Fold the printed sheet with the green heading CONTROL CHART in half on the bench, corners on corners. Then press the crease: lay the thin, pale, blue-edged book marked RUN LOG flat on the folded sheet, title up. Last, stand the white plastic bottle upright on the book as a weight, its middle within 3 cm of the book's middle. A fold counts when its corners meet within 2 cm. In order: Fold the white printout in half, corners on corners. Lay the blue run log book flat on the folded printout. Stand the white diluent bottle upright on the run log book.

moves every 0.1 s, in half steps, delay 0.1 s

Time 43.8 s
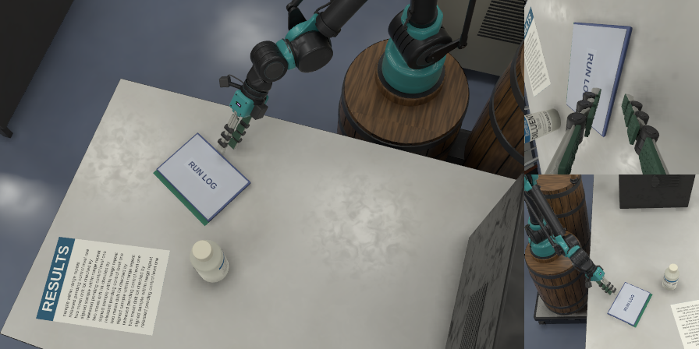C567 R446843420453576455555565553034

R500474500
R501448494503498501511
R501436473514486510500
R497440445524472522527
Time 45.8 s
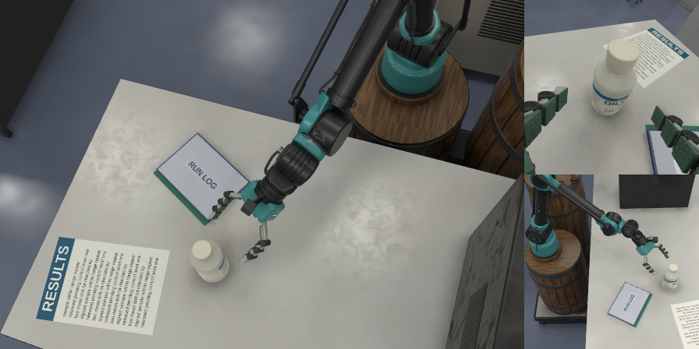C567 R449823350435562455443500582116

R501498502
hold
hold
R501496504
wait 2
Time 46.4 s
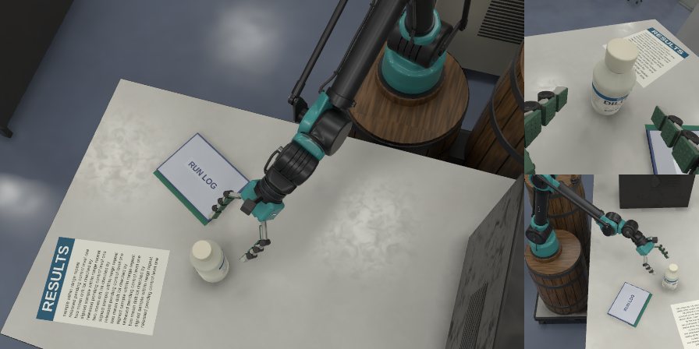C567 R449823350435562455443500582116

hold
R490508492
R479520483
R470528476
R467532476
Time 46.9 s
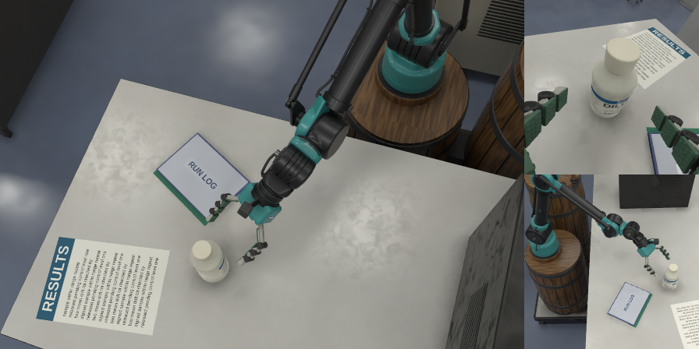C567 R447826348435562455443500582116

R465532475
R465532475500500500460
R470528479500500500460
R476522482500500500460
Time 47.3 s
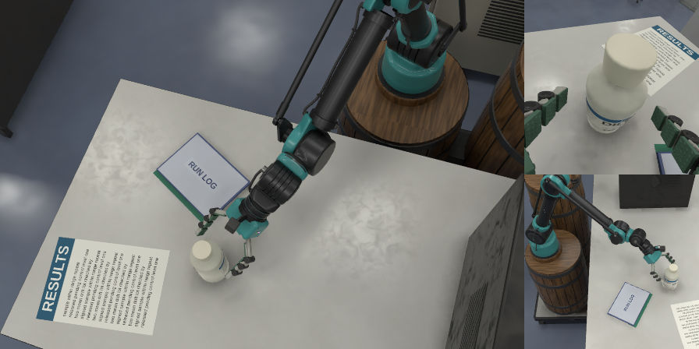C567 R439834342435562455443500582116

R487510492
hold
R501496502500500500460
R501496502500500500460
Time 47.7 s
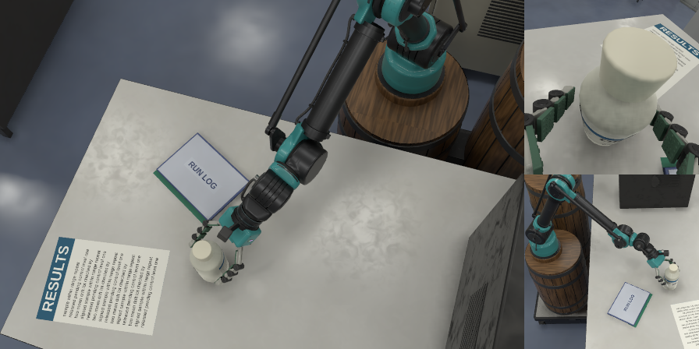C567 R435837340435562455443500582095

R503496501500500500460
R503496501500500500460
R503496501498500501490
R501496502498500501490
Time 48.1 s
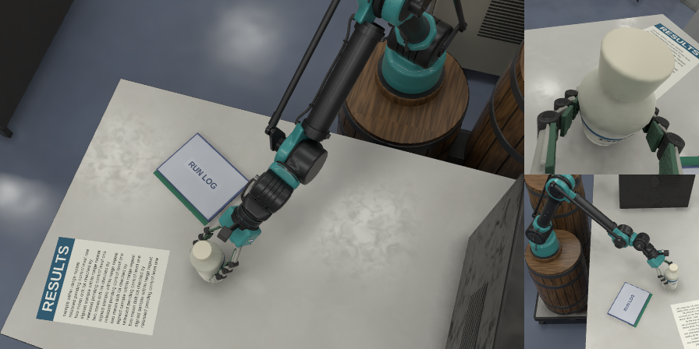C567 R435837340435562455443500582074

R501496502500500500490
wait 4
R503496501
hold
hold
R503472501
R501448504
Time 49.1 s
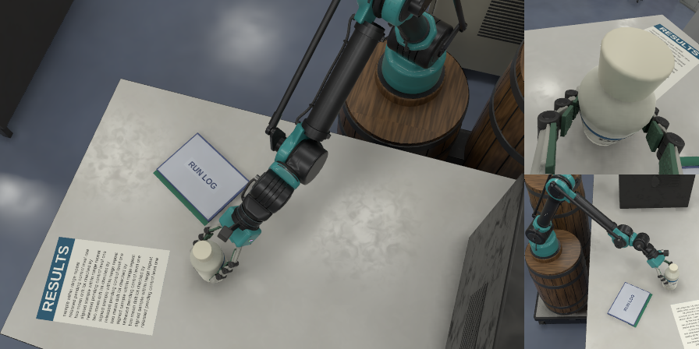C567 R435837340435561455443500582074

R495436525500502500500
R488436551498506501500
R481454577498510501500
R478476594498512501500
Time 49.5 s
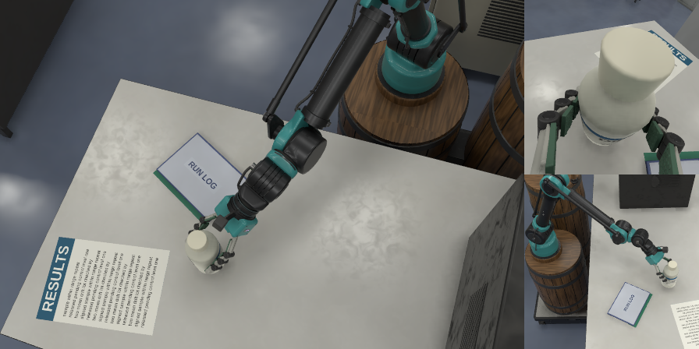C567 R434826345435562456444500583074

R477490601501514502500
R481492603501514502500
R484494604500514500500
R485494605500516500500
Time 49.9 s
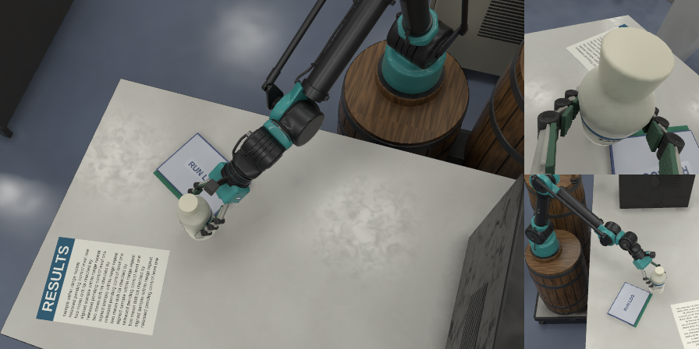C567 R429823366431561462452500588074

R490494605500516500500
R495496606501514502500
R499504601501514502500
R500512588500514500500
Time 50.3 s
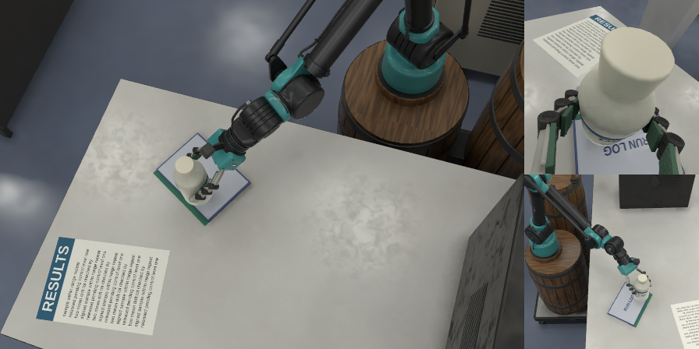C567 R426823389427561470462500592074

R503524555
R504532524502504499500
R503522505
hold
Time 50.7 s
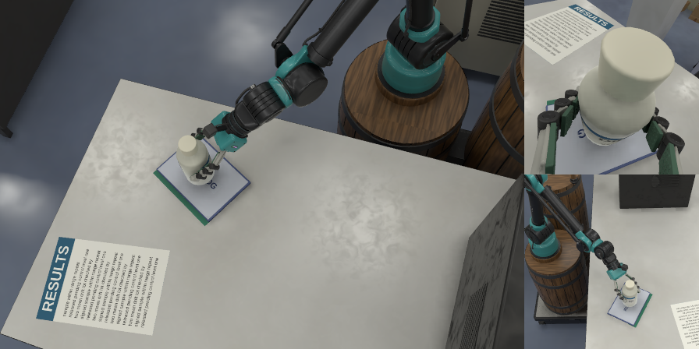C567 R426829401425561474468501595074

hold
R503494501
hold
hold
hold
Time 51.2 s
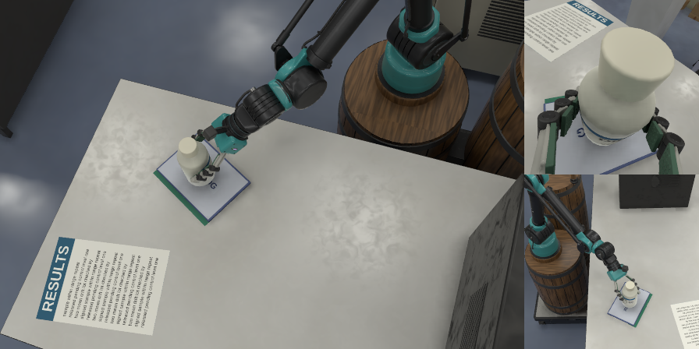C567 R426830401426562475468500595074

R503496501
hold
R503494501
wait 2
R503502501
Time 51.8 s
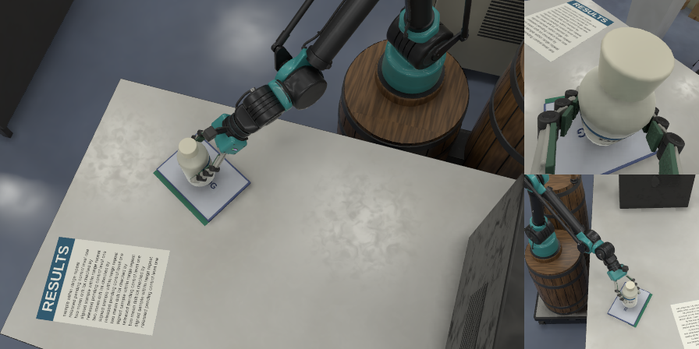C567 R426830401426562475468500595074

R503512501
R503514501
R501516502500500500534
R501510502
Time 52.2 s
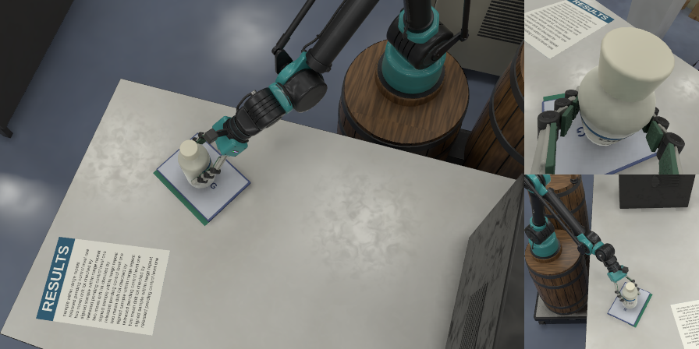C567 R426834401425562475468500595074

hold
hold
hold
hold
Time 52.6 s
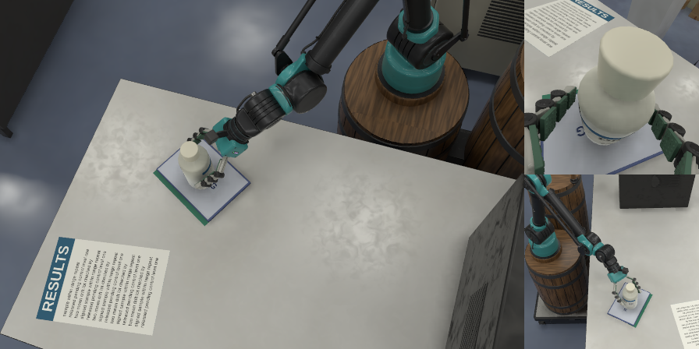C567 R426835401425562475468500595105

hold
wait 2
R519484507
R538468514500500500506
R555456519
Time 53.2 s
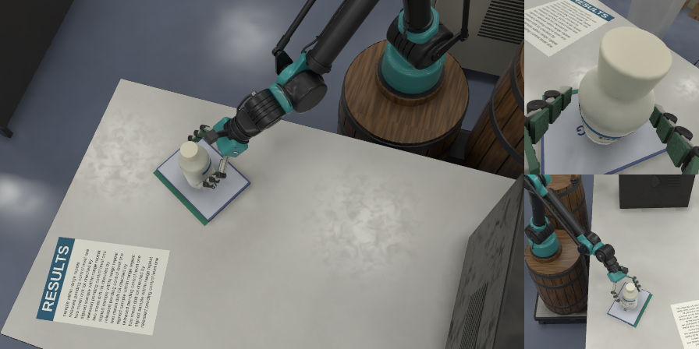C567 R427834401426562475468500595108

R561446520500500500508
R563436523
R562430522
R558420519499500503500
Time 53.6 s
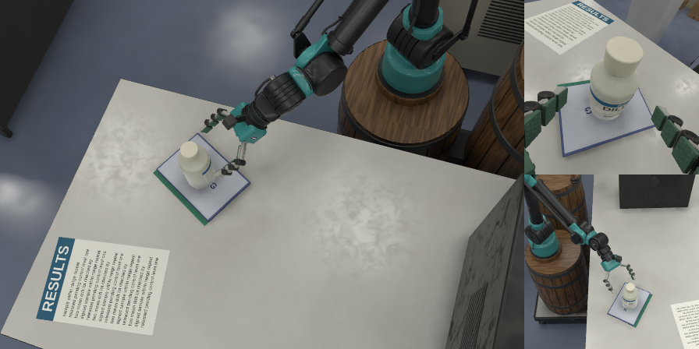C567 R439823406426562475468500595116

R550416518
R539428513
R527448509
R513472506
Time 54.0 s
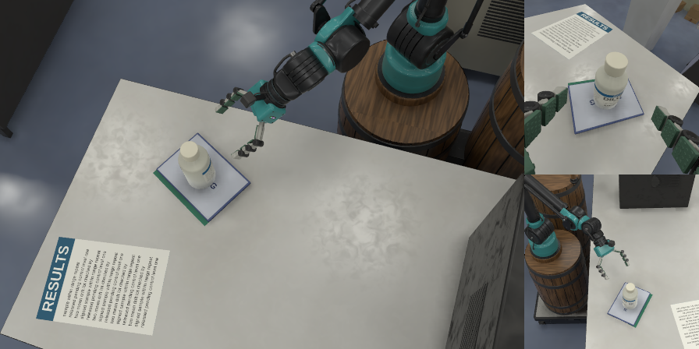C567 R450807409425562475468500595116

hold
hold
hold
R502498499
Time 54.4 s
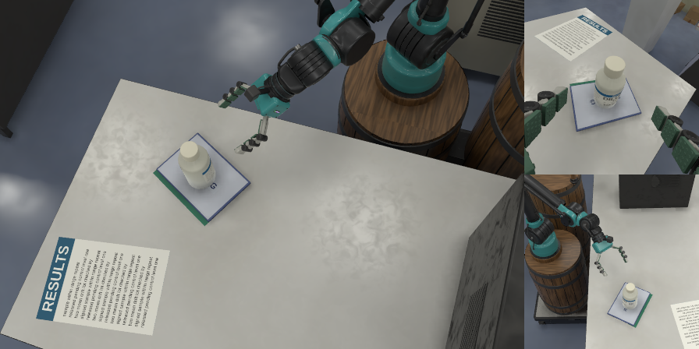C567 R452803410425561475468500595116

hold
hold
hold
hold
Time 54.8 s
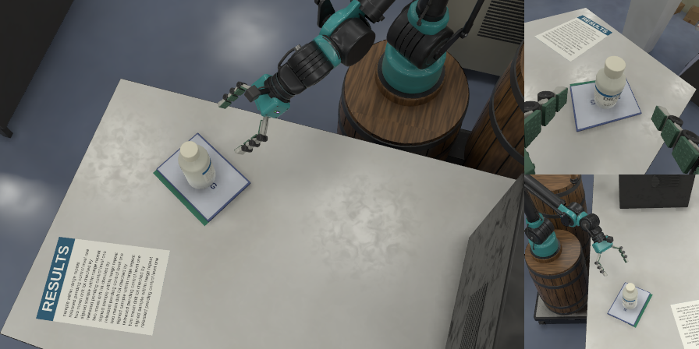C567 R452803410425561475468500595116

hold
hold
hold
hold
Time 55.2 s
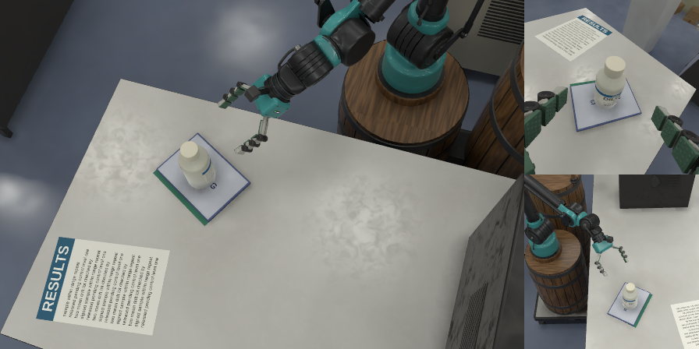C567 R452803410425561475468500595116

done
